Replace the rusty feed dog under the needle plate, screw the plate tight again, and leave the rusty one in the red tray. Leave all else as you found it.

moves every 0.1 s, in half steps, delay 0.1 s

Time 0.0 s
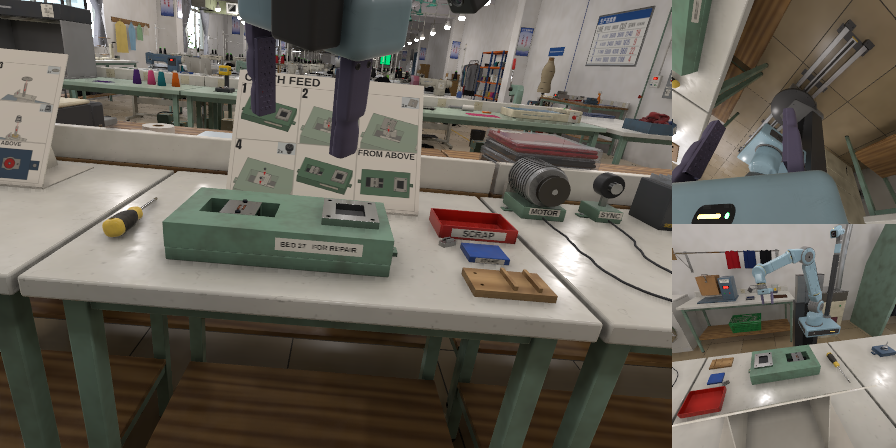C522 R499520320499596527573519434072e421449301

hold
B500497500
B500488500
B500476500
B501465500
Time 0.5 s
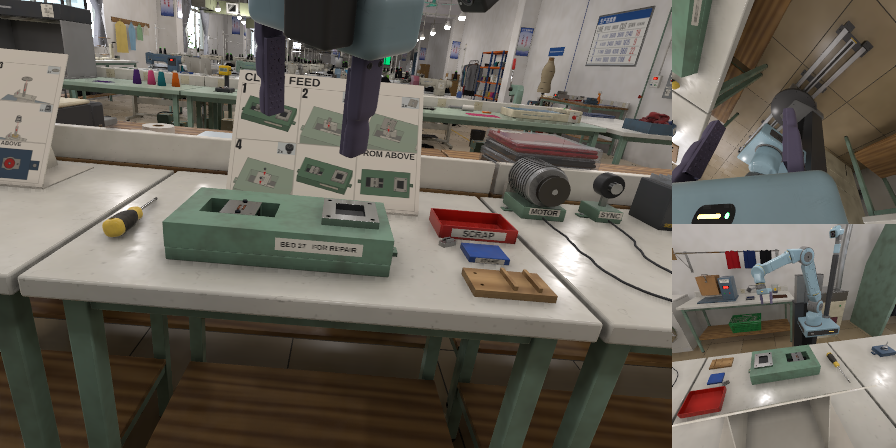C522 R504519319499596527573519434072e426449301

B501456501
B500447501
B501442500
B501439500
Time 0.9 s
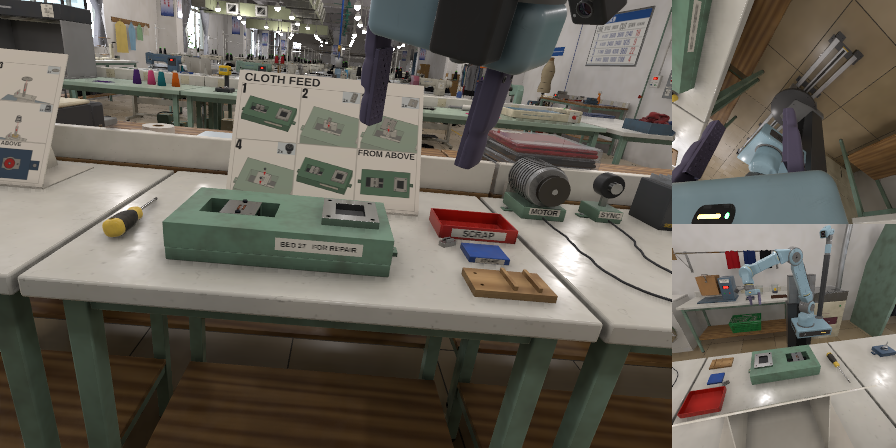C522 R527519319499596527573519434072e448449301

B501439501
B501438501
B500443500
B501450500
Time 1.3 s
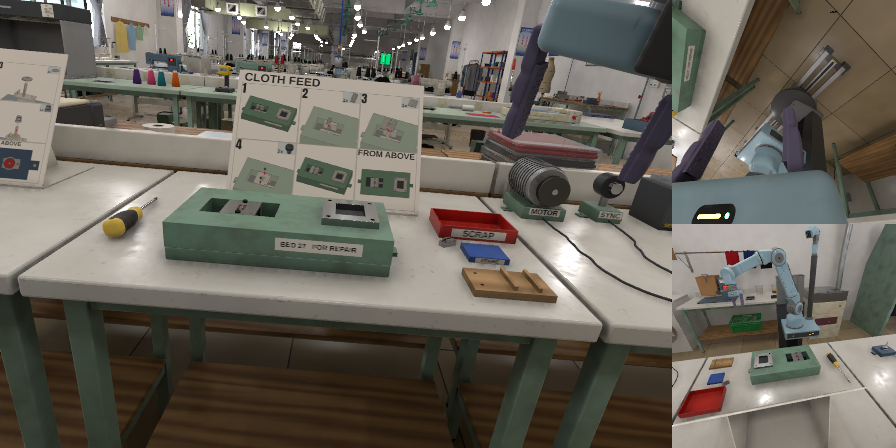C522 R554520319498596527573519434072e475450300

B501457501
B500465501
B500477500
B500489500
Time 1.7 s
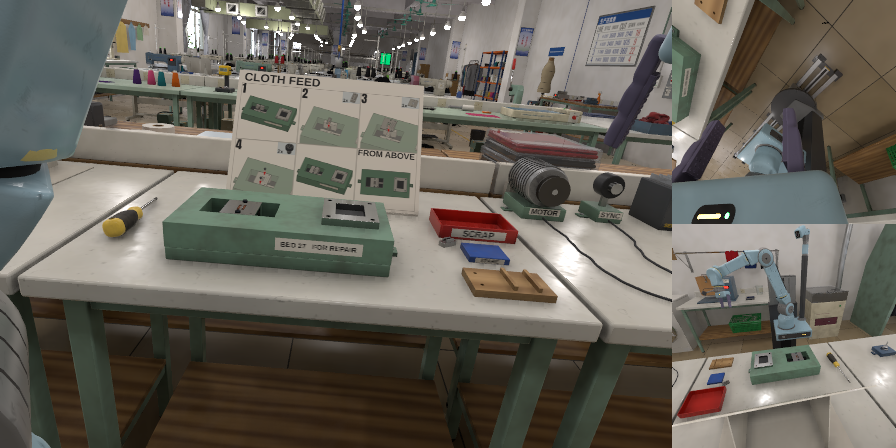C522 R569520319498596527573519435072e491450300

hold
hold
hold
hold
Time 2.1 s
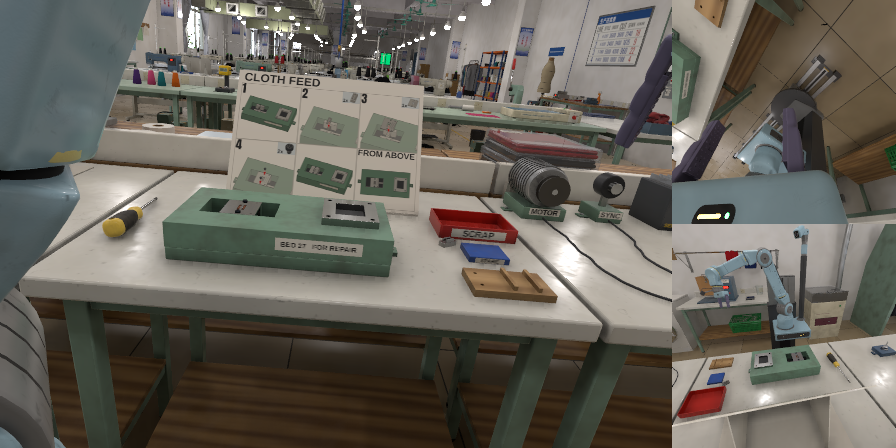C522 R569520319499596527573519435072e491449300

R497500503500500500460
R478498521498502500460
R456498543498504500460
R438498561496506499460
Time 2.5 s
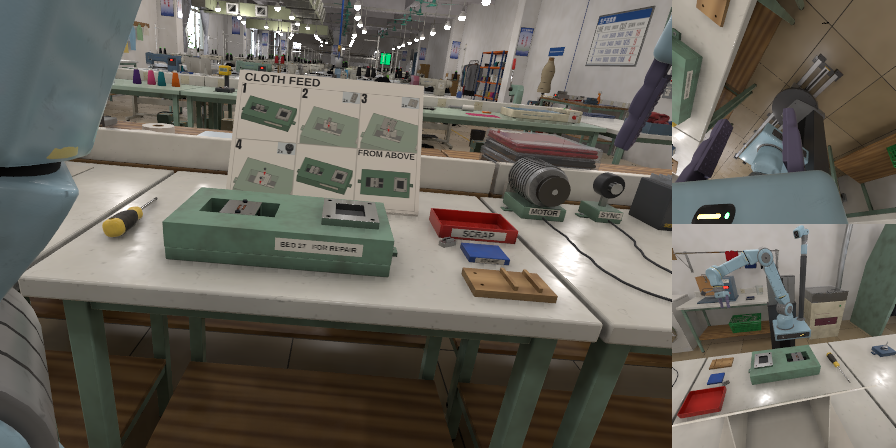C522 R566519322499597526572519434056e490449300

R428498572496508499466
R423498577496508499500
R424498573496508501500
R423498575496508501500
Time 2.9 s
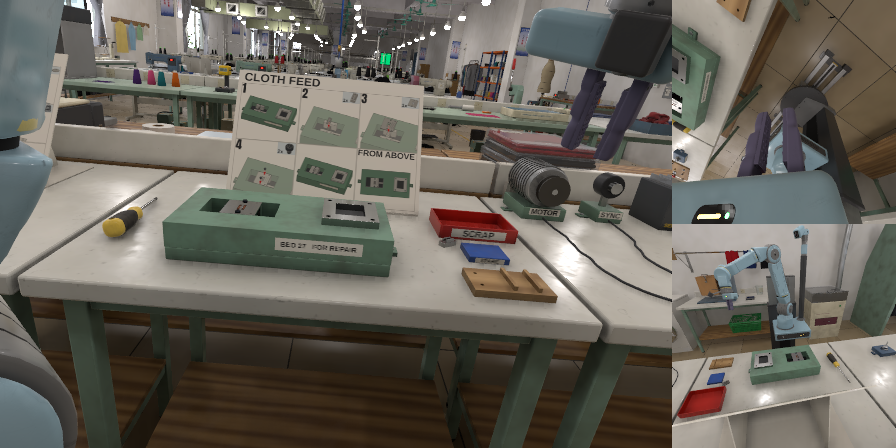C522 R548519339501598522568516428015e476445299

R423500575496508501500
R423500575496508501500
R425500575494506501500
R423498577494506501500
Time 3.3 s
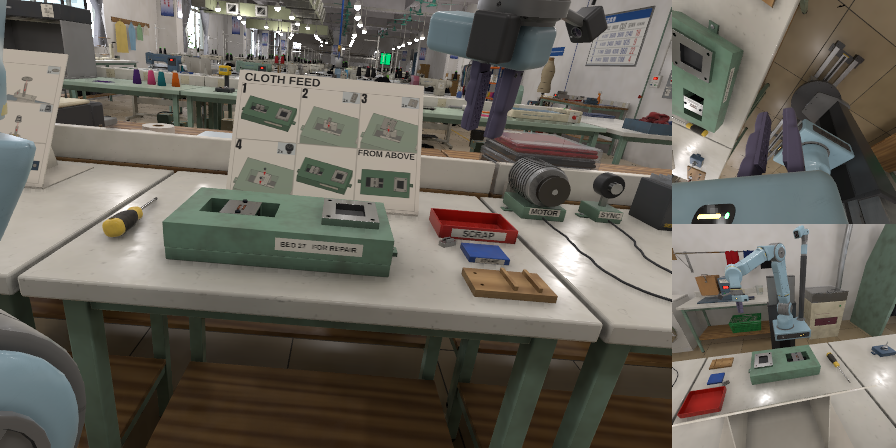C522 R534519354501598519564514424015e470444298

R428500572496508501500
R447500553498506500500
R465500535
R475500524498502500500
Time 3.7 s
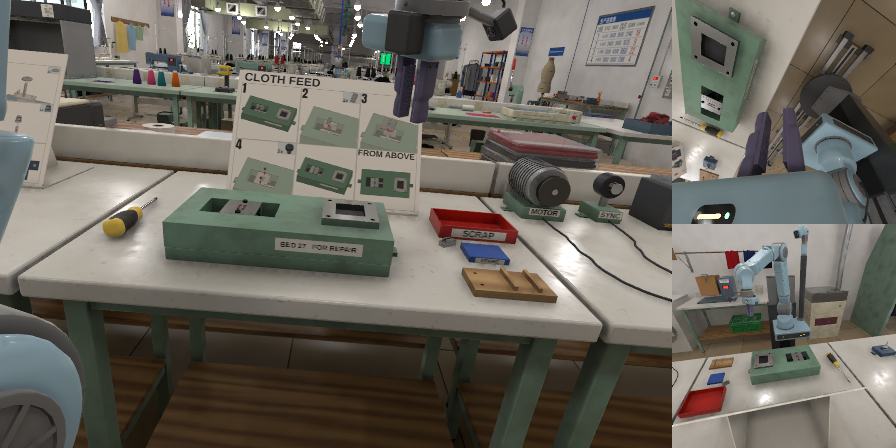C522 R519519368502599515561511421015e466444302

R475500524498502500500
R475500524498502500500e487502515
R475500524500502500500e477504524
R472502529500504500500e468506532
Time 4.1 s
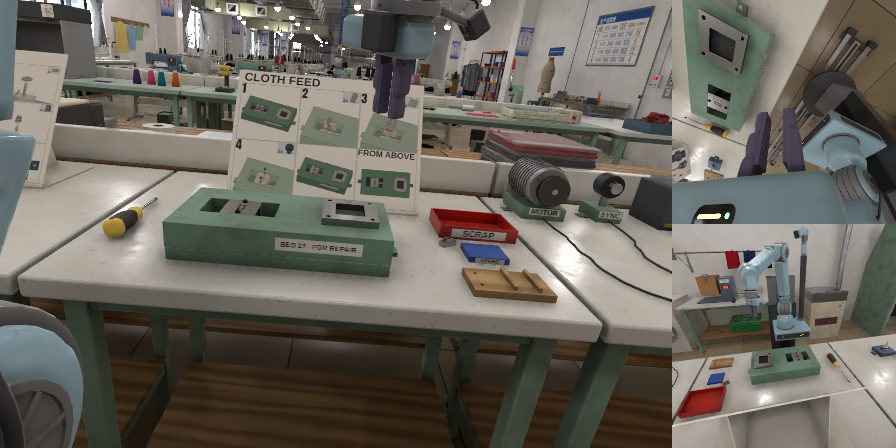C522 R514519373502599514559510420015e463444305

R470502531498504500500e467508536
R468502532496504501500e465508537
R468502530e465510535
R461502538498504500500e459514538
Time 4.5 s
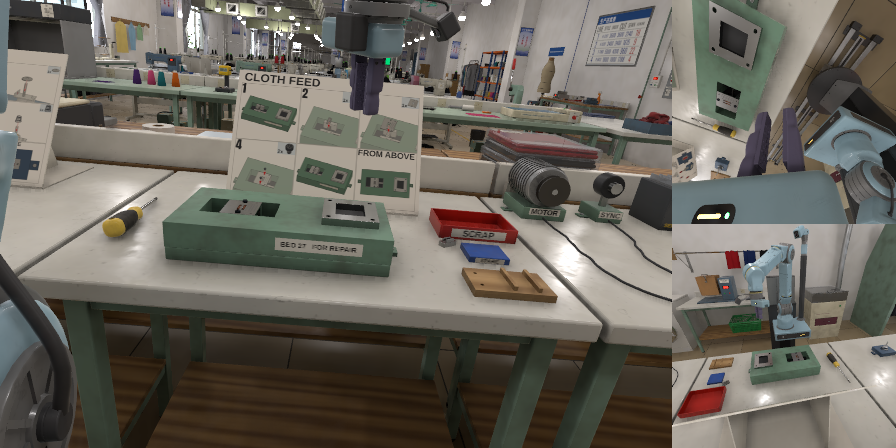C522 R507519380502599512557509418015e456446313

R445504554496506501500e443524556
R430510569496506501500e428534572
R423514575496506501500e423544575
R424516573494508501500e427552574
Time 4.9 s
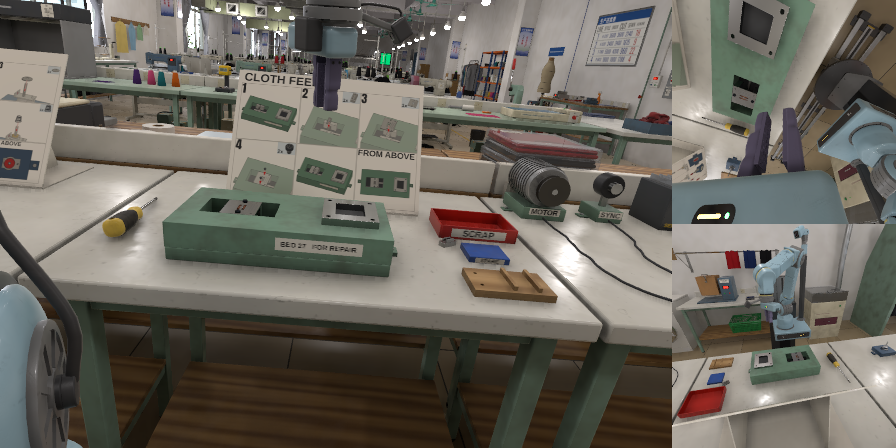C522 R495521392502599510554507416015e445451323

R427522574494508501500e429560574
R427528574494508501500e433566573
R428536570494508501500e436572570
R431546567495508503500e439580567
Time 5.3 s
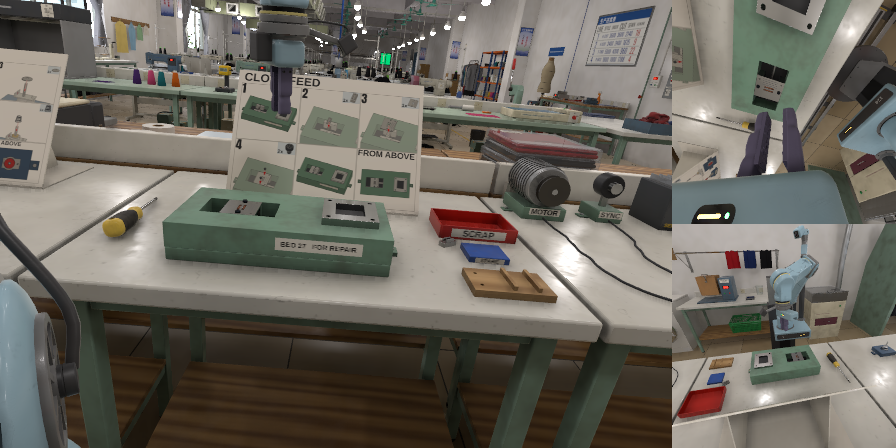C522 R476527410502600505547503412015e426468343

R436560562495508503500e440594569
R447570553496508501500e443602564
R460580540496508501500e447608557
R475576524e457600547
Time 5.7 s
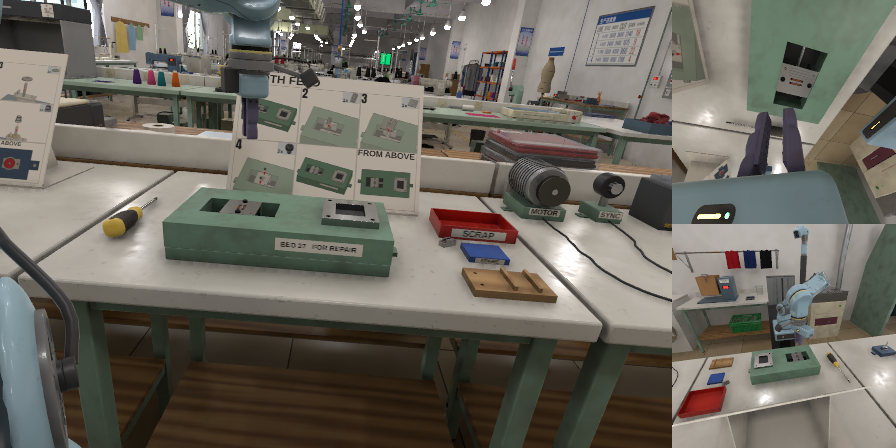C522 R464541421501600501542501409015e414489357

R490560510498504502500e470578531
R497536503e484550518
R500520500e491532512
R500512500e494522508
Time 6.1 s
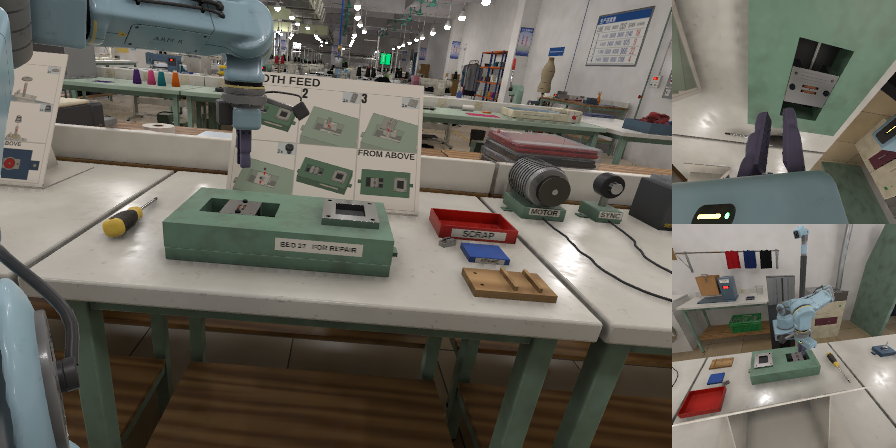C522 R463551423500600500540500408015e410501361

Re495518505
R500502500
Re497514505
hold
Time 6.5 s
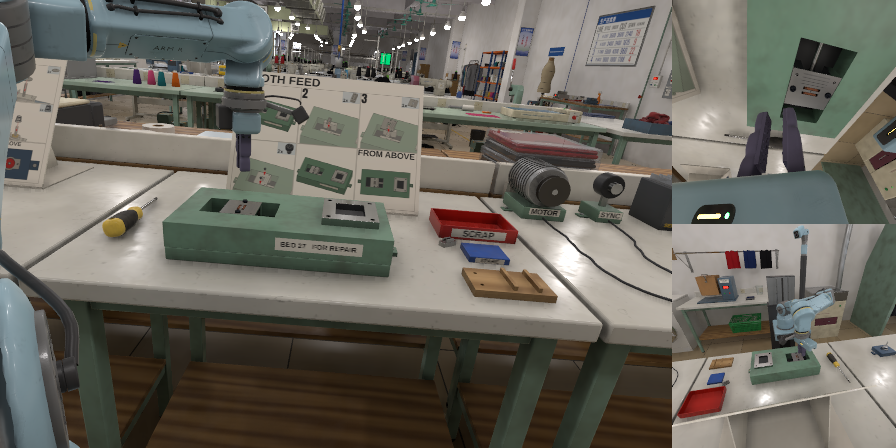C522 R463552423500600500540501409015e408505363

hold
hold
R505516493
R507532484
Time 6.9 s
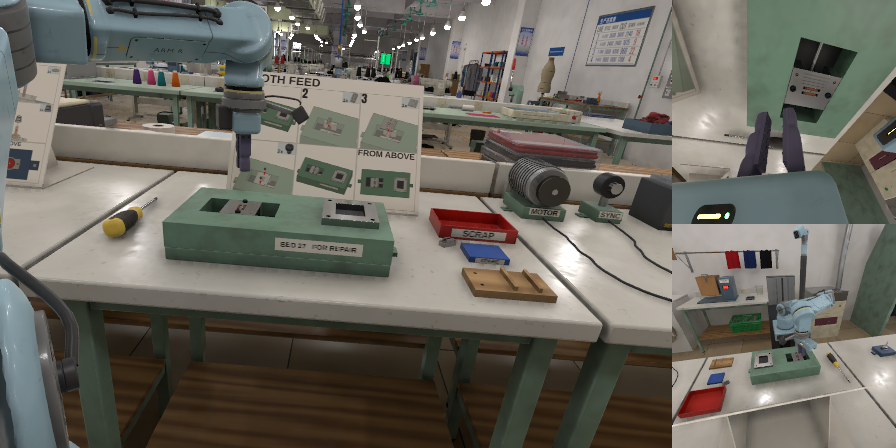C522 R463553422500600500540501409015e408507363

R508538482498500498500
R508538482
R505534487
R502528491
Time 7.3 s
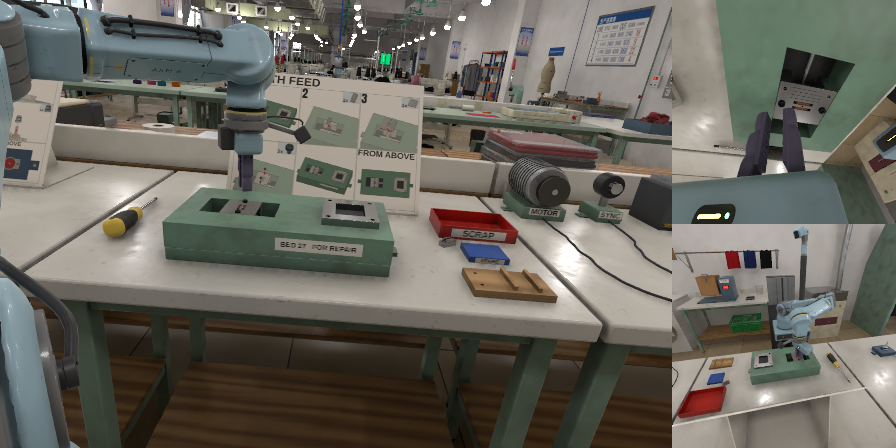C522 R465561419500600500540499409015e405511363

R502522498
R500516502
hold
hold
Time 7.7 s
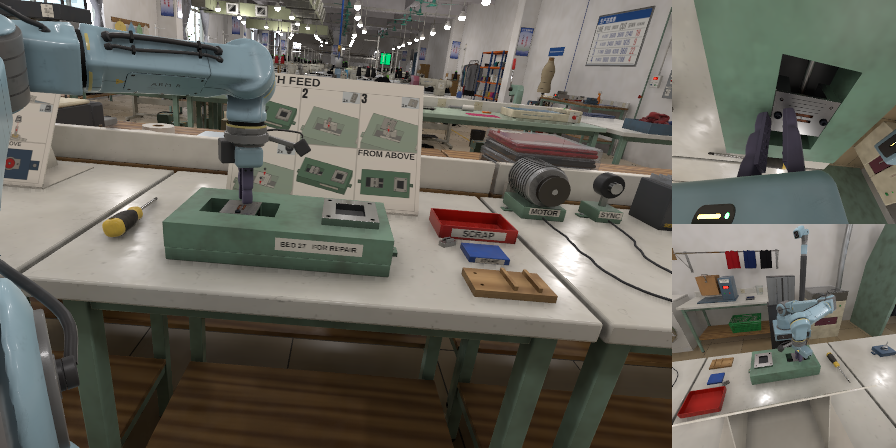C522 R465565419500600499540499409015e405513364

R500500500
hold
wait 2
R500500502500492500485
R500500502500478500500e502494500
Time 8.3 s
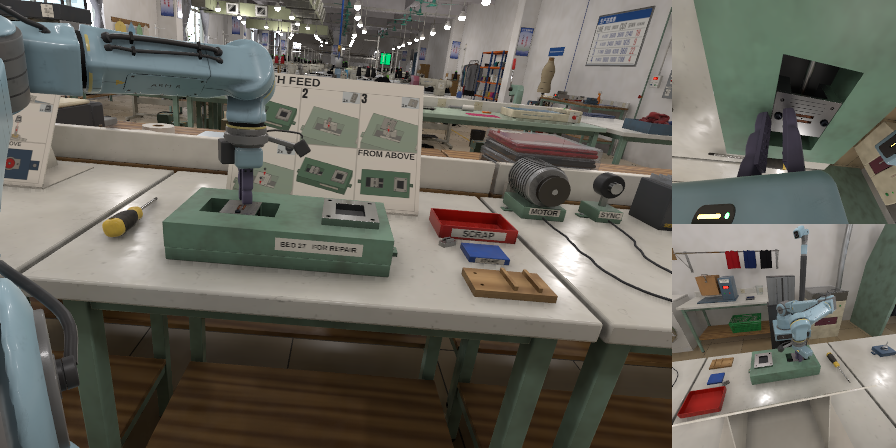C522 R465565419500600499543499410014e405513364

R500500502500440500500
R502500502500402500500
R502500502498384500500
R502500502498382500500
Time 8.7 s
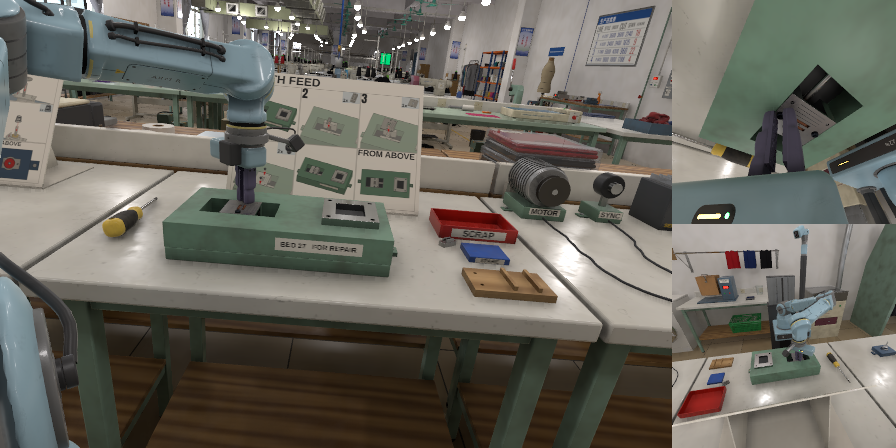C522 R465565420501600500587499451007e408504362

R502500502498382500500e532444489
R502500502498384500500
R500500502498382500500
R500500502498382500500
